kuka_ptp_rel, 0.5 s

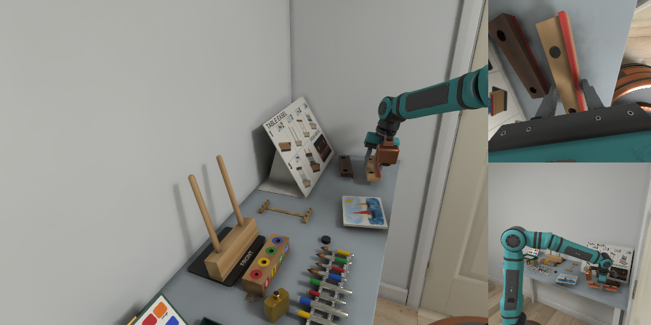R joints 51 2 110 13 63 -159, 481 -452 48, 22 5 -98, -95 -20 -22, 45. Camera 356 695 588, 47 -78 -42, -87 -48 -8

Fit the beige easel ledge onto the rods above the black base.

PTP_REL {A1 -10.08, A2 -4.32, A3 -0.51, A4 -2.24, A5 4.25, A6 12.92}
GRIP(34.7)
